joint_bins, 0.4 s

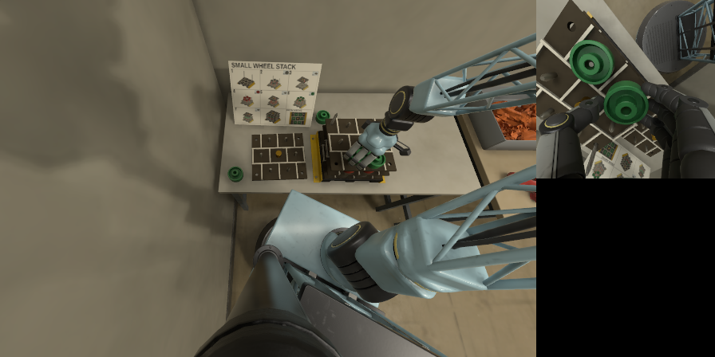R joints 26 11 35 141 -11 30 -143, 445 53 215, 0 1 -100, -95 32 1, 68, tips 0 -46 176, 30 33 177, 0 46 178, -30 36 178. Torso joints 564. Base. Camera -12 228 868, 29 15 -94, 45 -89 0

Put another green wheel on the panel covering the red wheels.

118 141 119 131 110 114 146 90 128 128 128 128 128 128 128 128 128 128 128 128 128 128 128 128
